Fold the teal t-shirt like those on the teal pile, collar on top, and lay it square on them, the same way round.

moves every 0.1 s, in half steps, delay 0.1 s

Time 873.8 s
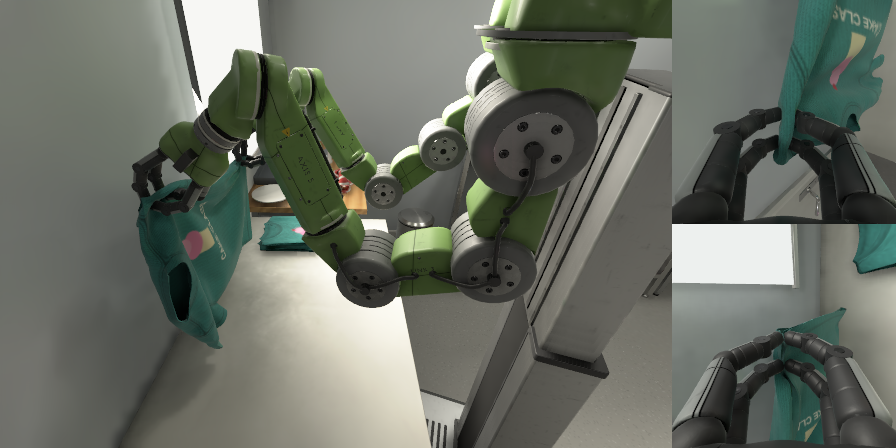C532 R440578456431572509571570491000t518492644i518507644m482508645r482492644e534591442 L429560367426567510566574491000t519508644i518492644m482491644r482507644e516583350

R522508497 L523516495500500498500
R528512496500500498500 L527522494
R534516497 L532526495500500498500
R536520496499500496500 L536532494499500496500
R540524495 L540536493
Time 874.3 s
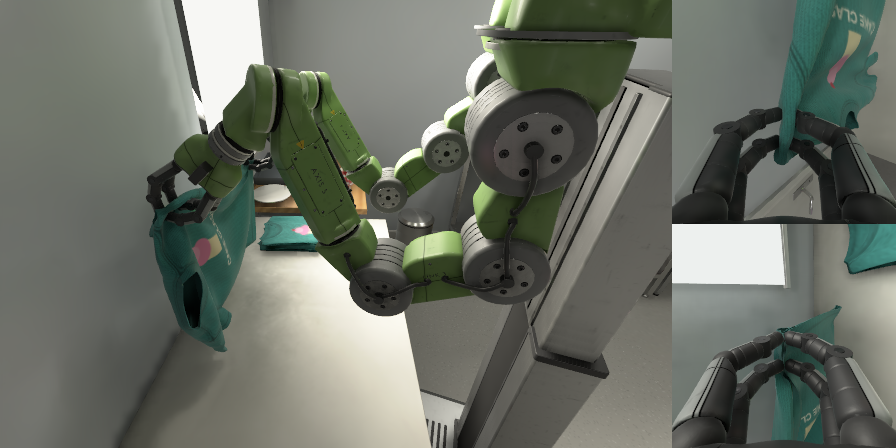C532 R446580456432573509572569491000t518492644i518507644m482508645r482492644e537594442 L435565366427568510567574491000t519508644i518492644m482491644r482507644e522587349

R544526497501500496500 L543538493499500496500
R548532496501500494500 L548540494499500494500
R550534493499500494500 L550540493498500492500
R550536495499500494500 L550540493498500492500
R548538496499500494500 L548540494499500494500
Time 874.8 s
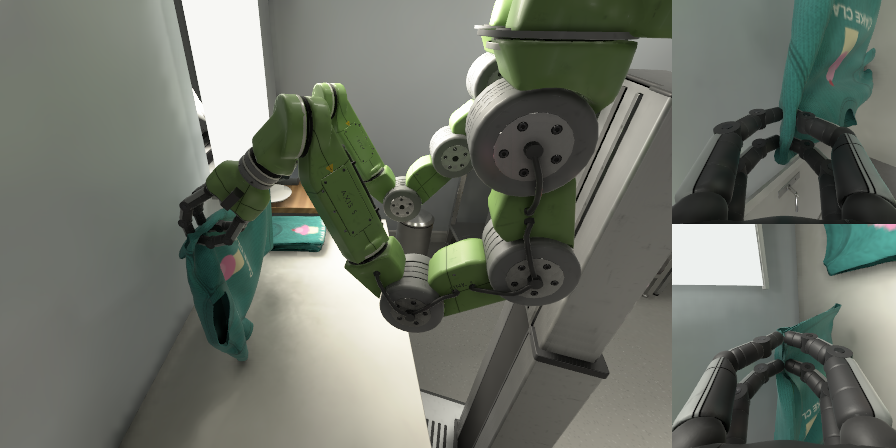C532 R458589454435575508575566491000t518492644i518507645m482508645r482493644e549601440 L447577364431572509571570490000t519508644i518492644m482491644r482507644e536594345

R546540496499500494500 L546540494499500494500
R544542495499500494500 L544540495500500492500
R544542495501500494500 L544542495500500492500
R544544495501500494500 L544544495498500492500
R544544495498500492500 L544544495498500492500
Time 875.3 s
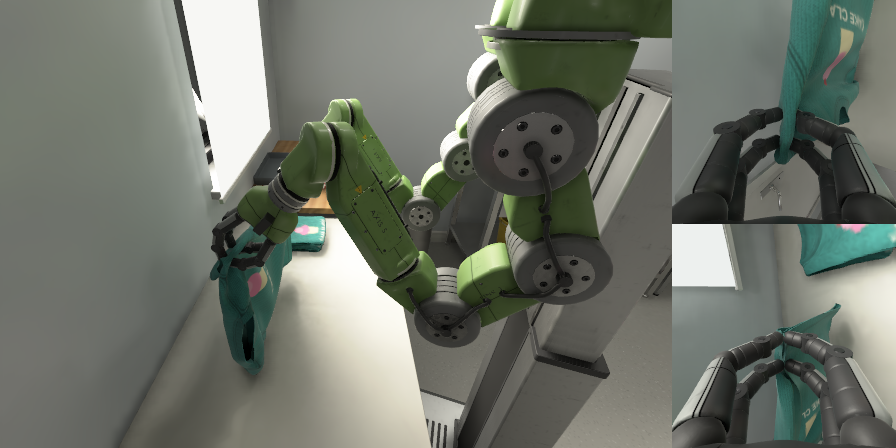C532 R468599453438578508578562491000t518492644i518507645m482508645r482493644e559606438 L457586363435575509574566490000t519508644i518492644m482491644r482507644e547597342

R544544495498500492500 L544544495498500492500
R544544495498500492500 L542544495500500492500
R544546495500500492500 L541544493500500492500
R542544495501500494500m500464475r500535476e557502490 L543542493498500492500e544514484
R544542495499502494500 L546542494498500492500
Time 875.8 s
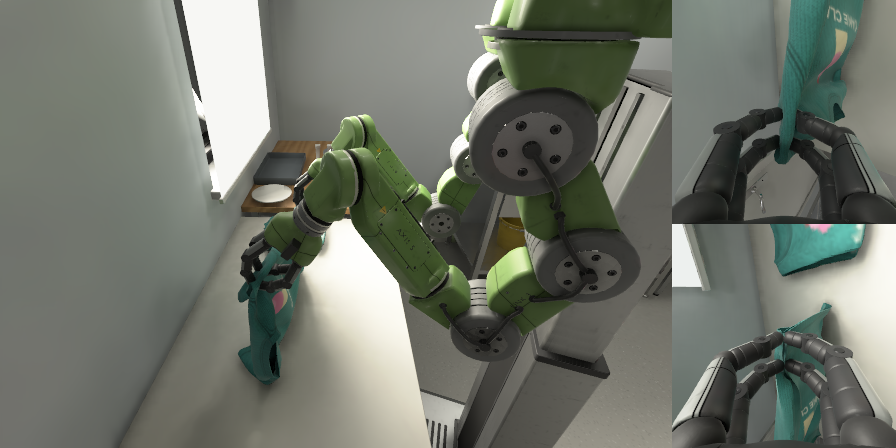C532 R480612452444582507582557491000t518492644i518507645m482508645r482493644e575609435 L469599361440580508579560490000t519508644i518492644m482491644r482507644e563600337

R544542495498502492500 L544540495498500492500
R544544495498500492500 L544542495498500492500
R544542495498500492500 L544538495500500492500
R546542496500500492500 L544538495500500490500
R544542495500500492500 L544538495498500490500e550484477
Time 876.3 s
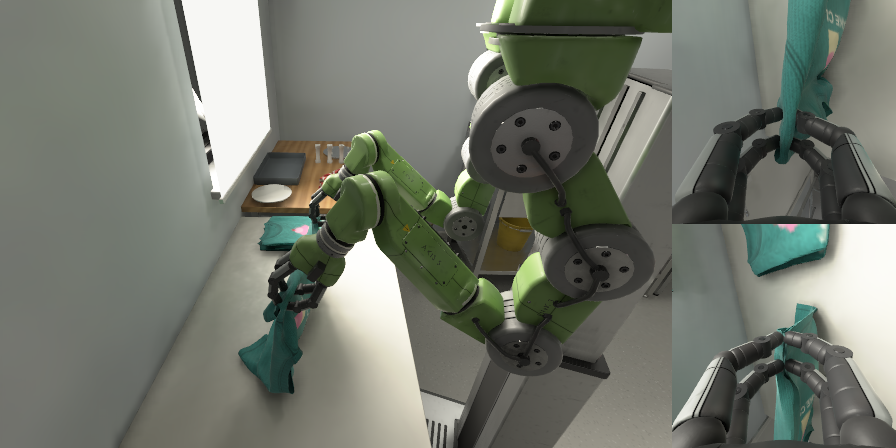C532 R490622450449585507585552489000t518493644i518507645m482508645r482493644e586610433 L479609360445583507583555489000t519508645i518492644m482491644r482507644e573600332

R544544495500500492500 L544540495498500490500e550480475
R544542495498500492500 L544538495498500492500
R544542495498500492500 L544538495500500492500
R544542497498500492500 L544536497500500490500
R544544497500500492500 L544538497500500490500
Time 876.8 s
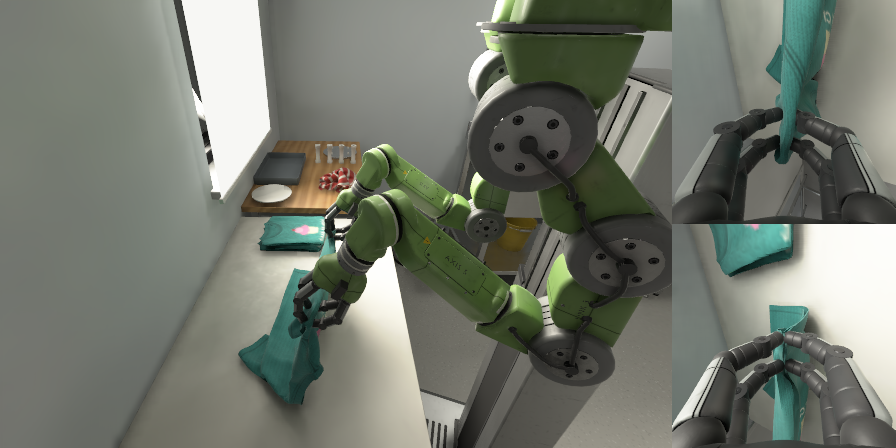C532 R502633449455589506588546489000t518493644i518507645m482508645r482493644e599609430 L490619358452587506587549489000t519508645i518492644m482491644r482507644e584596326

R544542495500500492500 L544538495498502490500
R544542495500500490500 L544538495498500490500
R544542495498500490500 L544536495499500488500
R544542495498500490500 L544536495499500488500
R544542495499500488500 L544536495499500488500
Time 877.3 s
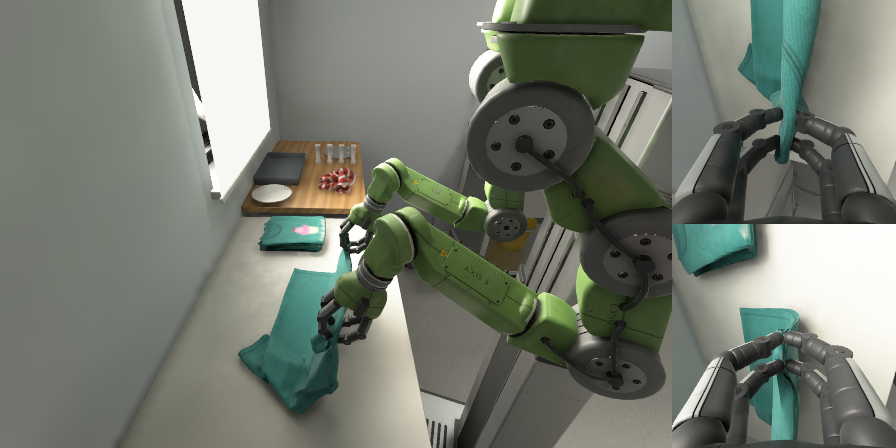C532 R513644448462592505592539489000t518493644i518507645m482508645r482493644e609606428 L502629357460591505591540488000t519508645i518492644m482491644r482507644e592591319

R544542495499500488500 L544536497499500488500
R542542497499500488500 L542536497497500488500
R542542497497500488500 L542538495497500486500e509492476
R540540495497500488500 L540536495499500486500e508494480
R536538496500502490500e509498496 L538536496499500488500e509496484
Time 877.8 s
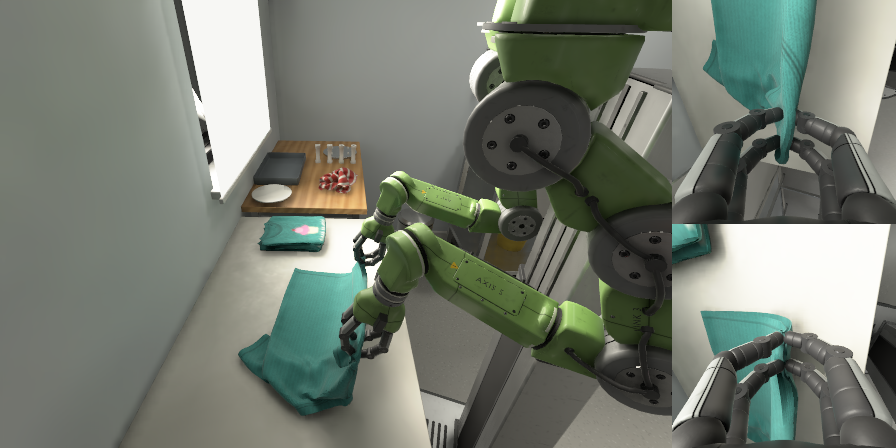C532 R526656446472596504595528489000t518493644i518507645m482508645r482493644e617604425 L514640355471596503595529488000t519508645i518492644m482492644r482507644e597587312

R532534497500502490500e518490496 L532534497500500490500
R530532498500500492500 L528532498500502490500
R524528497498500492500 L524526497498500490500
R520524498498500492500 L520522498498500492500
R514518499 L514518499499500494500
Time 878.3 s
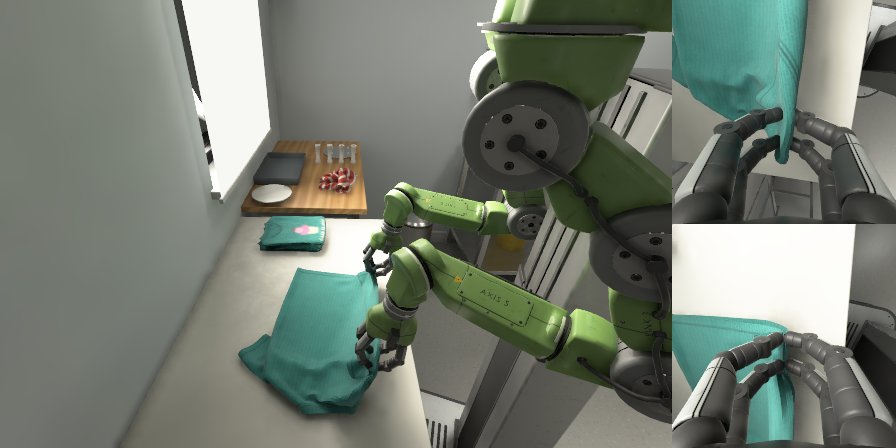C532 R533664445480598503597521488000t518493644i518507645m482508645r482493644e620602424 L522648354479598502597521487000t519508645i518492644m482492644r482508644e597586308

R512514499501500496500 L512514499501500496500
R508510498 L508510500501500496500
R504506499500500498500
L502502500
L500500500
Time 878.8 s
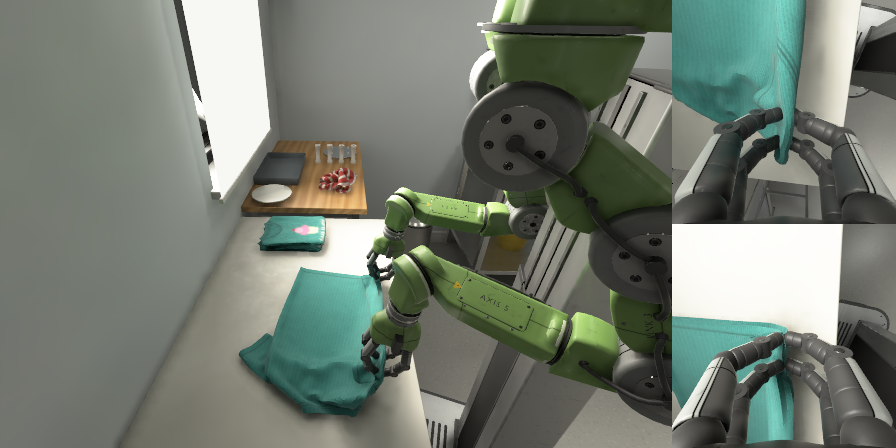C532 R536667445482598503598518488000t518493644i518507645m482508645r482493644e621602424 L524650354483598503598518487000t519508645i518492644m482492644r482508644e598586308

hold
hold
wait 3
R498500500 L498502500
hold
hold
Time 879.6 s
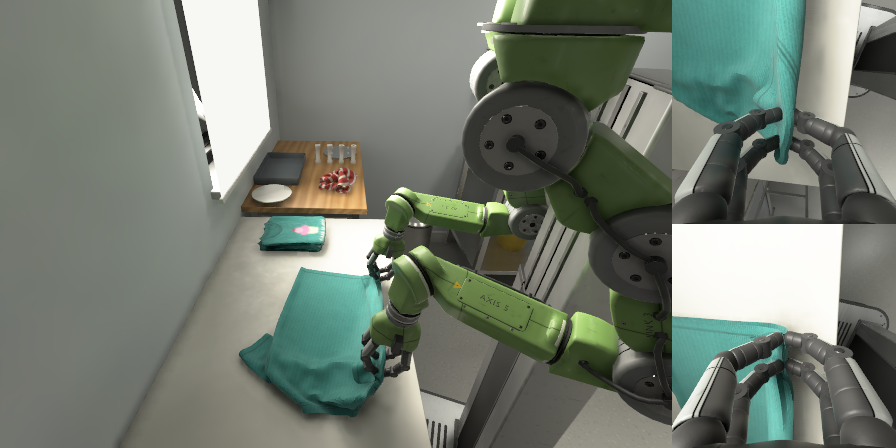C532 R535667445482598503598518488000t518493644i518507645m482508645r482493644e621602424 L524651354483598503598518487000t519508645i518492644m482492644r482508644e598586308

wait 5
L500502500
R500502500 L500504500
L500508500
R500502500 L502514500
R500504500 L502520500500502500500
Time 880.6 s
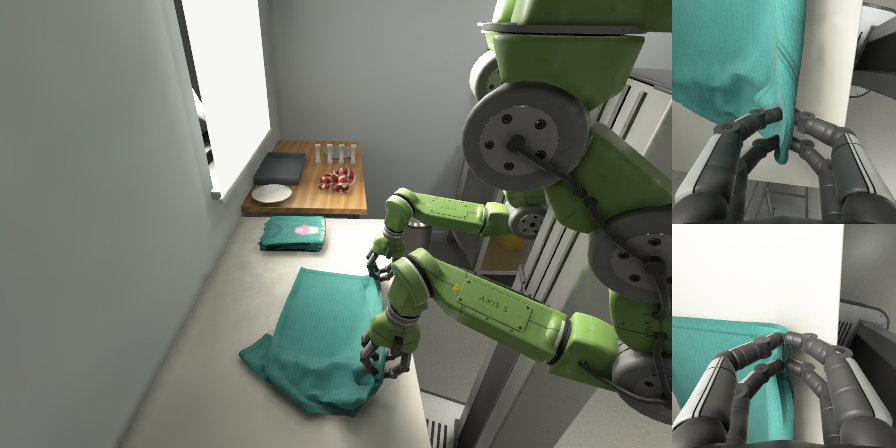C532 R535668445482598503598518488000t518493644i518507645m482508645r482493644e621602424 L524652354483598503598518487000t519508645i518492644m482492644r482508644e598586309

L502522500
R500504500 L502524498
R500504502500502500500 L502526498500502500500
R502506502 L500526498
L498524500
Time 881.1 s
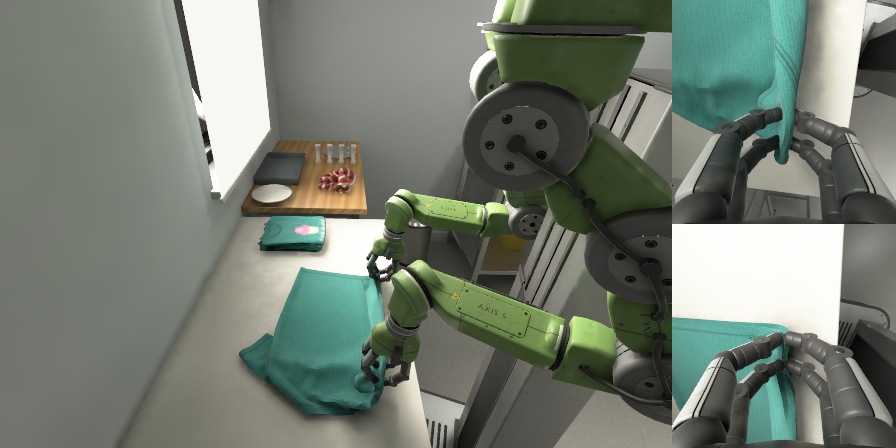C532 R535669445482598503597518487000t518493644i518507645m482508645r482493644e621602424 L525658354483598503597518486000t519508645i518492644m482492644r482508644e598586309

R502504500 L496522501500502498500
R500504500500502500500 L490522500499502494500
R500506500 L482520502498502492500
R500506500 L477518505498502492500
L475518507498502492500
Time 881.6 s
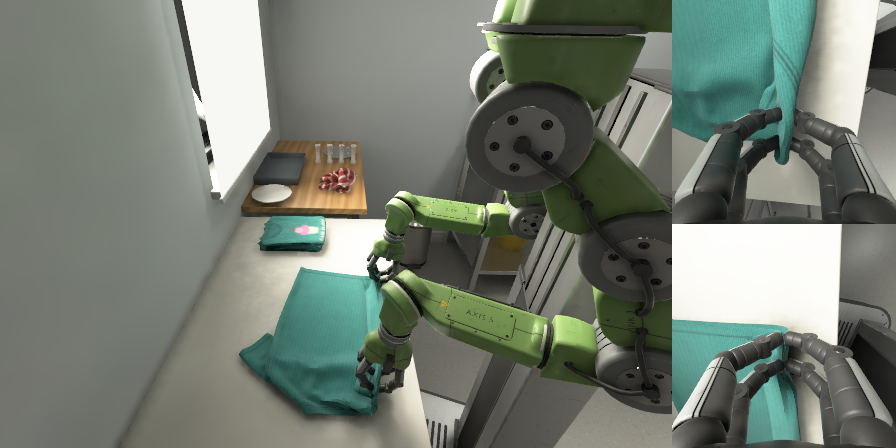C532 R536670445482598503597518486000t518493644i518507645m482508645r482493644e621602424 L522664354486599502598514484000t519508645i518492644m482492644r482508644e597589314

R500504500500502498500 L475518506499502494500
R500504500 L474516504499502494500
R500504500 L476514503499502494500
R502504500 L476512503
R502504500 L478510503499502496500
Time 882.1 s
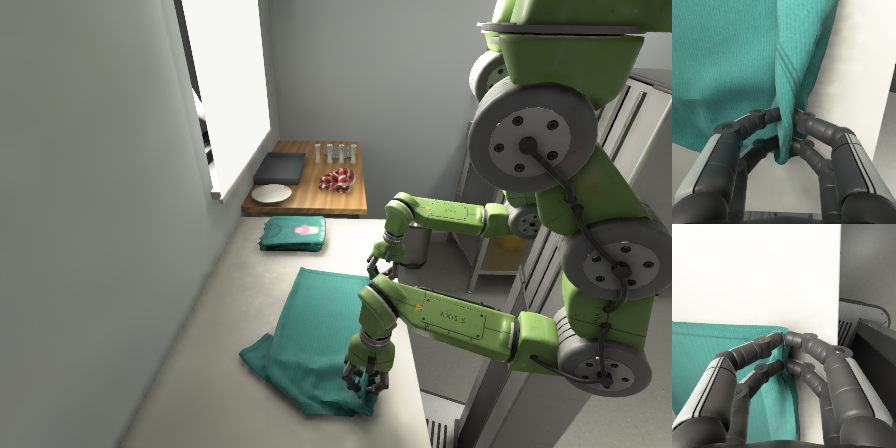C532 R536671445483599503597517485000t518493644i518507645m482508645r482493644e621602425 L516668355492600501598508483000t519508645i518492644m482492644r482508644e591595323

R502504500 L482508502499500496500
R500502500500502500500 L486506503499500496500
R500502500 L490504502
hold
hold
